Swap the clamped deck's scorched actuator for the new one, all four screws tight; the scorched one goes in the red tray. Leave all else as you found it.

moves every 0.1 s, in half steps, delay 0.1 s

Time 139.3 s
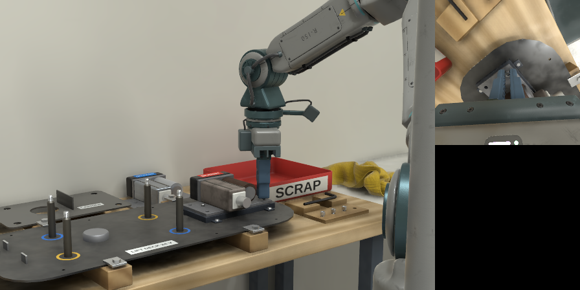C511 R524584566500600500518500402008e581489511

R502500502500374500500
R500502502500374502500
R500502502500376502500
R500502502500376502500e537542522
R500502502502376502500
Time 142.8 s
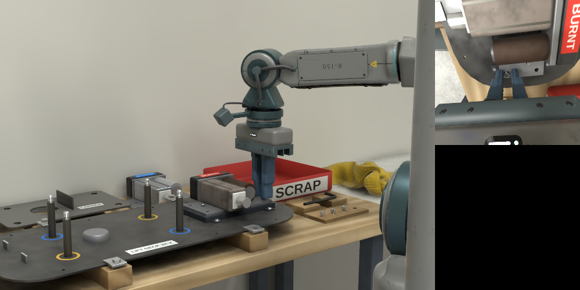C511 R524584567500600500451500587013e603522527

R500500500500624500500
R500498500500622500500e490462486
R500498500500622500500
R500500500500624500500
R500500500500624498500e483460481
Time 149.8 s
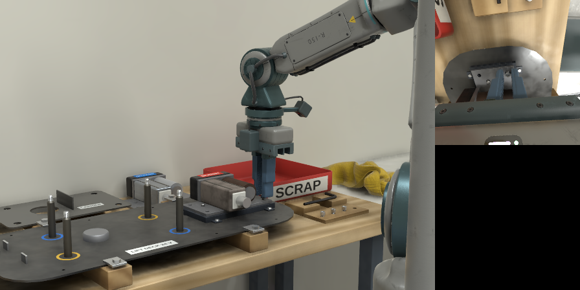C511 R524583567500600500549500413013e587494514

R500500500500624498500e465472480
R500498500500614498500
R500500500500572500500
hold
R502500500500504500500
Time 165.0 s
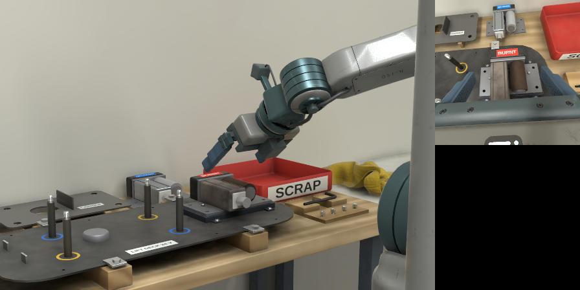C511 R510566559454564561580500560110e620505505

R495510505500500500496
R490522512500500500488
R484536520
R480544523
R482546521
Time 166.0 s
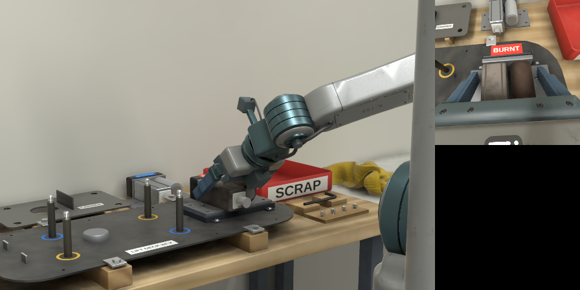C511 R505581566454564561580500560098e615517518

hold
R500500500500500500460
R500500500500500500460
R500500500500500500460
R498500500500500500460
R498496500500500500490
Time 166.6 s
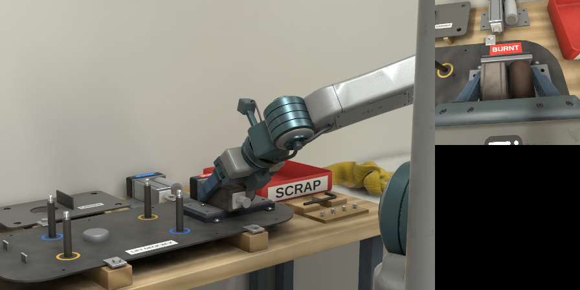C511 R505581566454564561580500560078e615517518

R500482500500500500490
R500464500500500500490
R502446502
R502442511
R514456539
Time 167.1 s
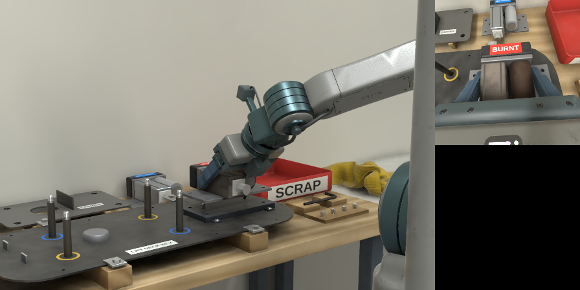C511 R505574566454565561580500560078e614512515

R522476571e511504496
R532490597e509520508
R533496603e502520513
R533496605e496516513
R533496605
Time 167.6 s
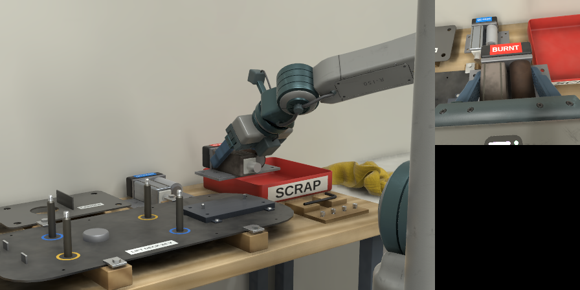C511 R511570588454565561580500560078e615512514

R535494605
R535494605
R535496605
R533496605e485560540
R533494605e481566541
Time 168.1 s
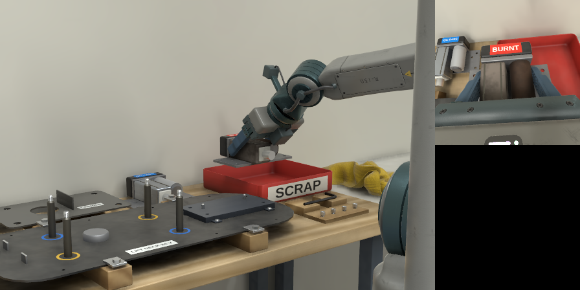C511 R520571616454565561580500560078e612519521

R532496601e471562542
R523506577e472550532
R514520549e480540523
R506526523e490524512
R501528506
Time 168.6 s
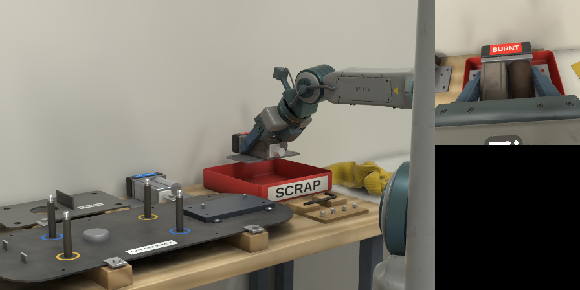C511 R526574637454565561580500560078e606535530

R498516498
hold
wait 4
R501494496
hold
hold
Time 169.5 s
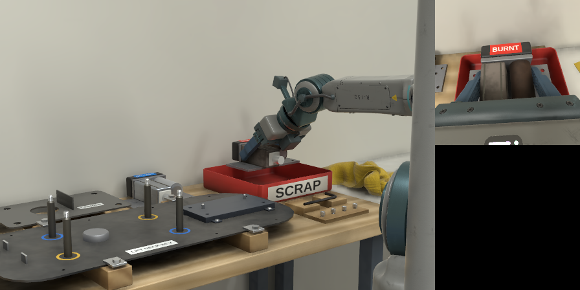C511 R526578637454565561580500560078e606537531

R502492498
hold
hold
R498508498
R498524500502498502500
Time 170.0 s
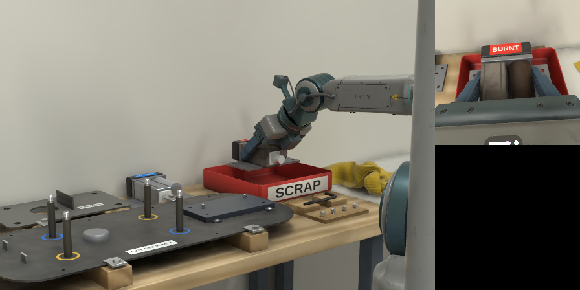C511 R526577637454564561580500560078e606536531

R498542500
R500548500
R498540498
R501526496
R503512496
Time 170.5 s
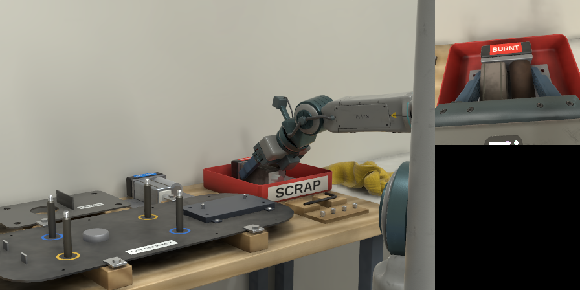C511 R525589638453564561579500561078e606542532

R502506498
R500502498
hold
R500500498
hold
R500496498
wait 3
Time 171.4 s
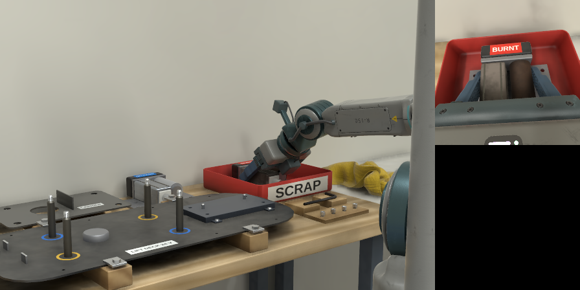C511 R526590637453564561579500561078e606543532

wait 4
R500496498500500500522
R500500500
hold
R500504500
hold
R501490496
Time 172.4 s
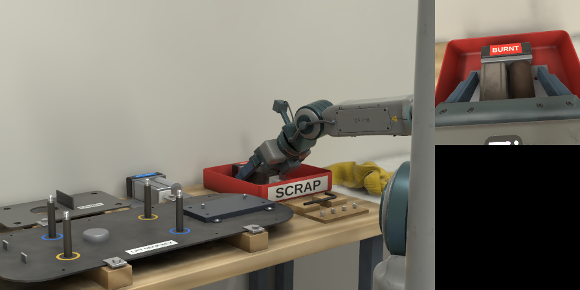C511 R526590637453564561579500561100e606543532

R503476496
R501452492500502498500
R498432486503502496500
R482426475508506489500
R459434467516510478500e462402485
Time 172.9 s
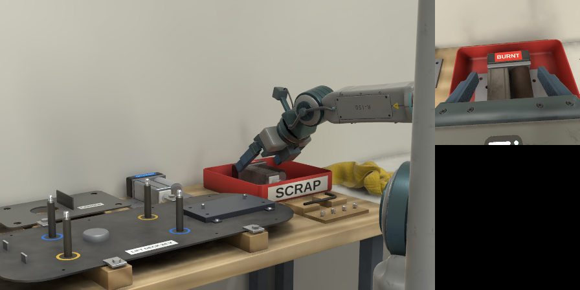C511 R526581636454564562580498560100e607536530

R432452458518512475500e443410490
R415472451514510480505
R409492448
R402506443497498504503
R401514440492494513500e465508514
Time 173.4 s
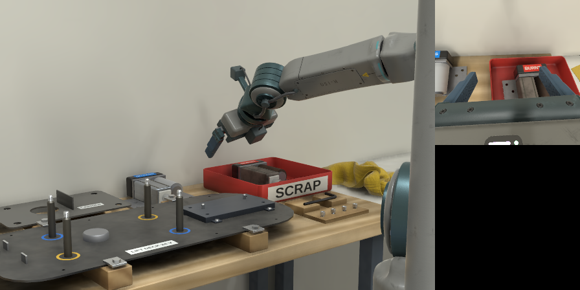C511 R508571624470562572582479552105e593517528

R401518438487492516500e469516517
R403518441487492516500e469518517
R406516443489492516500e467518517
R423514452490494512500e471518513
R447510467492494509500
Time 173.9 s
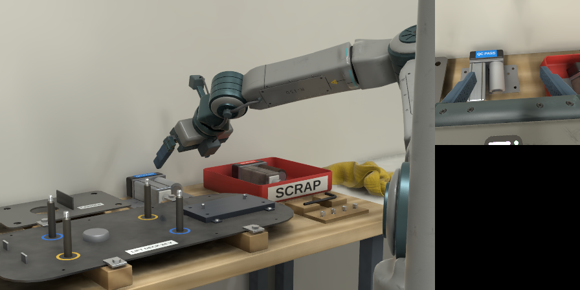C511 R482575608457564564581495559108e584520532

R471506481
hold
R496500497
hold
hold
hold
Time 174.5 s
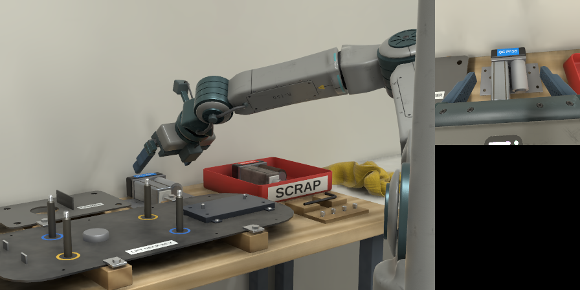C511 R475576604453564561579500561108e581522534

hold
R502500502
hold
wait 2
R493516507500500502495
R487534516500500502490
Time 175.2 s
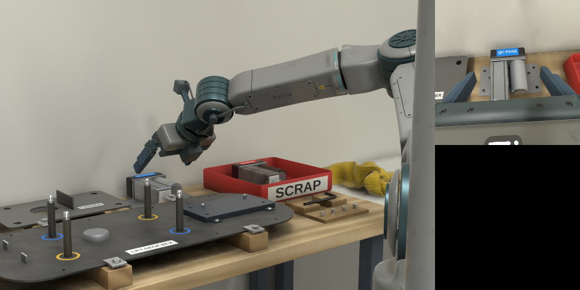C511 R475577604453564561579500561107e581522534

R482550525500502500500
R479556527
R482552521
R489542514
R497522506500500500500
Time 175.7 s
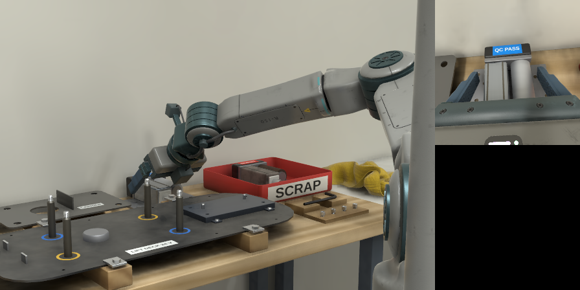C511 R470590610453564561580500560098e575530537

hold
hold
R500500500500500500460
R500500500500500500460
R500500500500500500460
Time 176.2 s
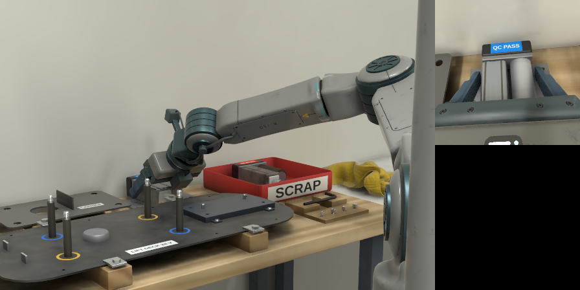C511 R470591610454564561580500560078e574532538

R498498500500500500490
R498490500500500500490
R498474500500500500490e503490496
R500444498e505476493
R505416497e511458486
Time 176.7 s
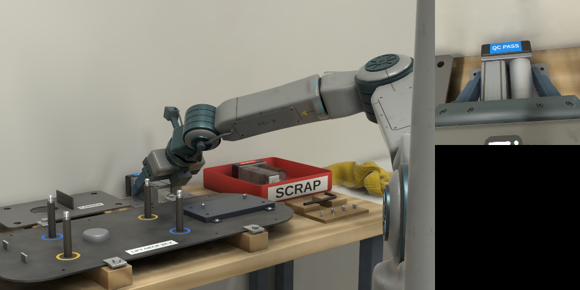C511 R470589610454565561580500560078e574531538

R516410480e521450481
R531432459e543448475
R551458438e562452470
R564480422e575458466
R570492412
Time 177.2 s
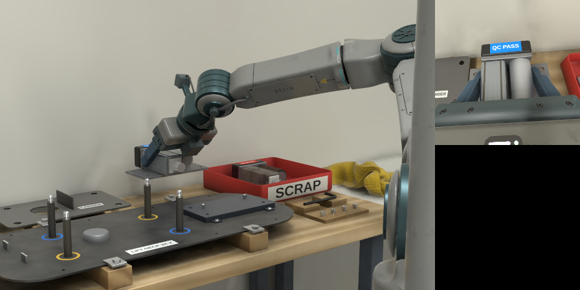C511 R477573600454564561580500560078e582520532

R570496409
R570498408e578472457
R570500408500500502500
R568506412
R563512417
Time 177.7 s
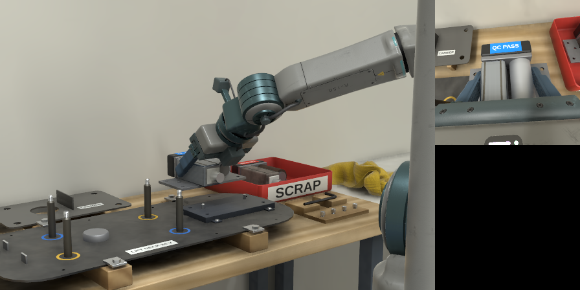C511 R496574577454564561580500560078e603511521

R552514430e556504467
R539512450e542510479
R523508469e525506486
Re509502493
hold
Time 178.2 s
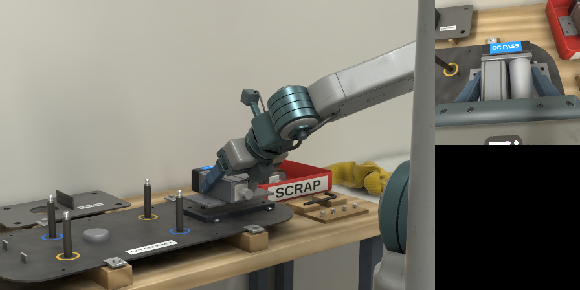C511 R506577563454564561580500560078e615511514

hold
R497498506
R496500511
R496502510
R500502502
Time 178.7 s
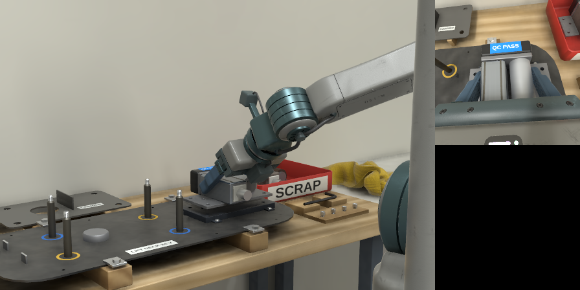C511 R505578565454564561580500560078e615511514

R500504498
R500506498
R500506498
R500510500
R500506498
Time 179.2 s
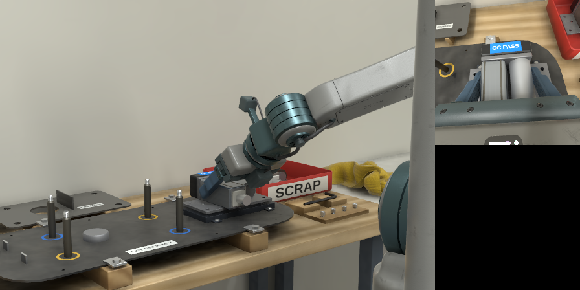C511 R505580565454564561580500560078e614513516

R500504498
hold
hold
R500496498
hold
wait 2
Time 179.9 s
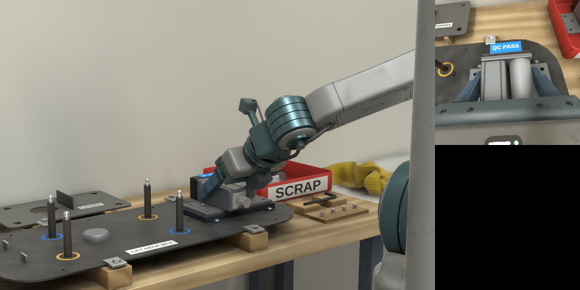C511 R505581565454564561580500560078e614514516

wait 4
R500496498500500500522
R500500500
hold
hold
hold
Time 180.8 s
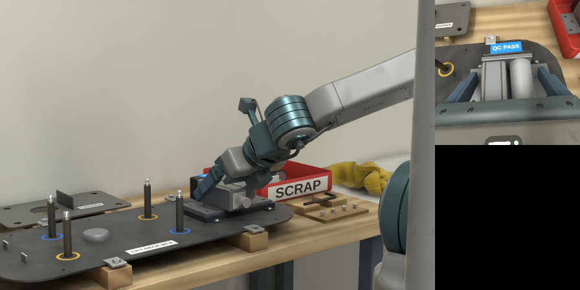C511 R505581565454564561580500560100e614514516

R502492498
R505478497
R513456496
R523438498498500500500
R543438507496502499500e525448437
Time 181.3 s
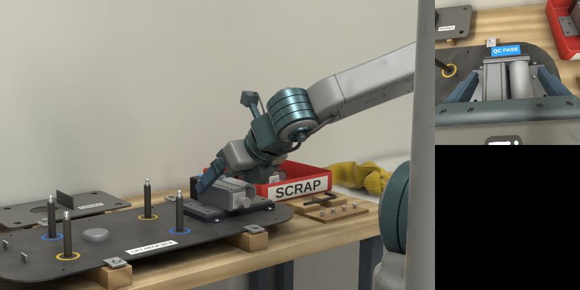C511 R506576565454564561580500560100e615510513

R563450521496504497500e533460435
R583470534495506495500e537472437
R596484543493506493489e538484444
R602498546490502490500e536498457
R602506546484500487470e535514473
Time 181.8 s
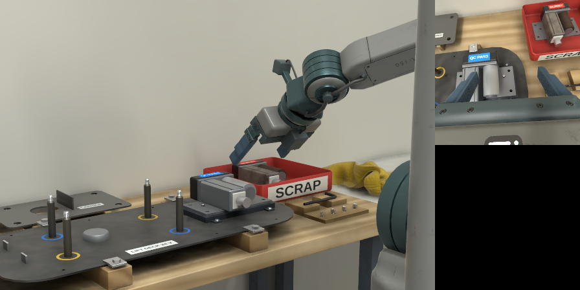C511 R524566571458569560582500557099e623500497

R597516541479496480500e531532497
R593526536472492473469e523542518
R588534531465486468500
R585540527459480465478
R581544524456478462500
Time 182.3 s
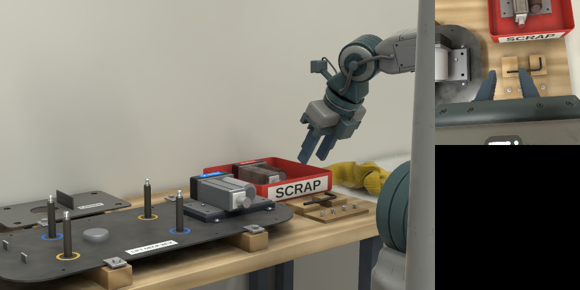C511 R550570581471587541579497562038e630508497

R581548522454478460500
R570552518461480465500
R552560515472484473500
R531560507483492483500
R513550504491496490500
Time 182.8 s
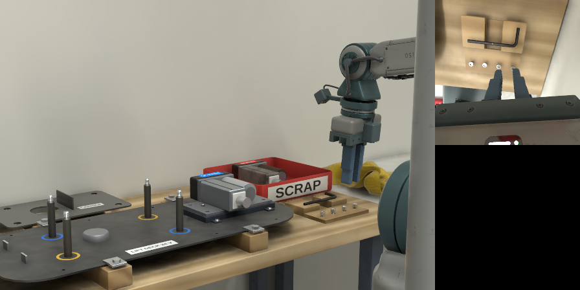C511 R569583587496600504565500576017e621516512

R506530501e500520510
R502514500
hold
hold
R500506500500500500497
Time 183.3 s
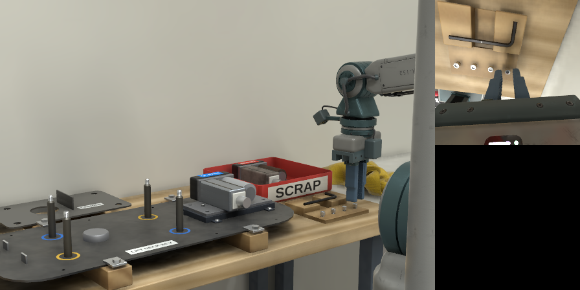C511 R571591587500600500564500577017e620520516

R500510500
R500512500
R500510500
R500508500
hold
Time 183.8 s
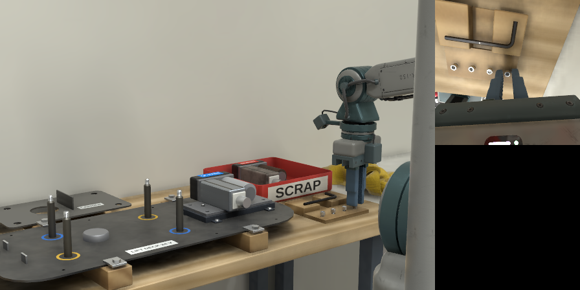C511 R571593587500600500564500577014e620521516

R498502500
R500502500500500500486
R500500500
hold
hold
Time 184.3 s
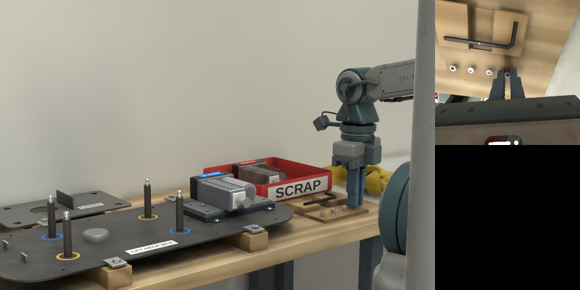C511 R571594587500600500564500577008e620521516

R500498500500498500500
R500486500500484500500
R498470500502464500500
R492454497502436500500
R485446493500412500500
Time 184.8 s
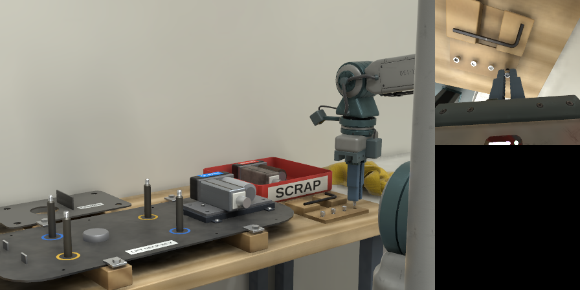C511 R571590587500600500549500587008e620520516

R472450487498398500500e497502504
R459460481498390500500e496510510
R444478474500388500500e491514515
R432490470500388500500e487516518
R424498467500386500500e482520523
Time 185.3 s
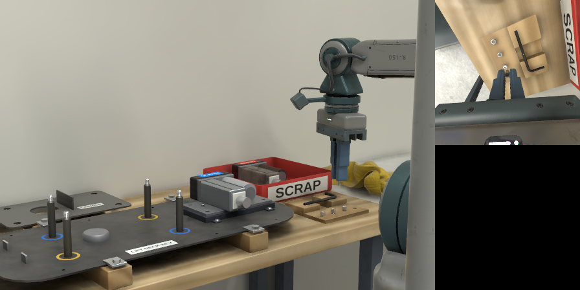C511 R560579582500600500456500590008e620521517

R424500469500386500500
R426502467500388502500
R426500467498388502500
R424500467498386500500e464524530
R424500467500388500500e462526530
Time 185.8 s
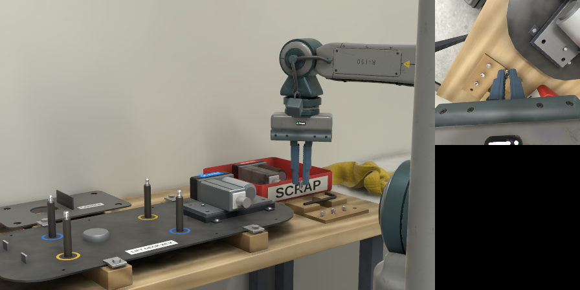C511 R540579574500600500400500508008e613526523

R428500470500392502500e463524528
R436500471500402502500e463522526
R455508480500424500500
R477514490500448500500
R492512497500474500500
